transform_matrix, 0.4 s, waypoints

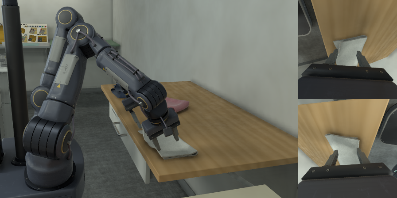R 443 -186 922, 38 34 -86, -91 0 -41, 60. L 437 22 921, 39 -34 -86, 91 0 41, 60. Base. Camera 84 -1078 1354, 30 91 -28, 95 -30 3
right matrix: 0.140 -0.912 0.384 0.443 -0.940 -0.001 0.341 -0.186 -0.310 -0.409 -0.858 0.922; gripper: 0.060
left matrix: 0.143 0.912 0.386 0.437 0.941 -0.005 -0.338 0.022 -0.306 0.411 -0.859 0.921; gripper: 0.060
base: 0.000 0.000 0.000

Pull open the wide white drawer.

right matrix: 0.110 -0.947 0.304 0.444 -0.940 0.001 0.341 -0.186 -0.323 -0.323 -0.890 0.926
left matrix: 0.111 0.947 0.303 0.436 0.940 0.000 -0.342 0.021 -0.324 0.323 -0.889 0.925
